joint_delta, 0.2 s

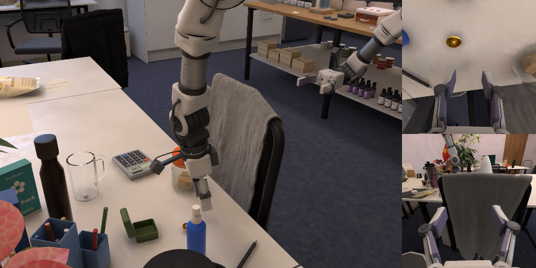R joints 78 -8 44 86 -91 34, 587 48 195, -20 98 0, 98 20 0, 78. L joints 109 59 93 -44 -20 63, 368 554 64, -3 -14 -99, 97 -23 0, 48. Torso joints 781. Camera -291 899 617, 79 -41 -46, -46 -89 0

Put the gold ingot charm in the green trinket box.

R500500499500500501500 L499533478452497527500
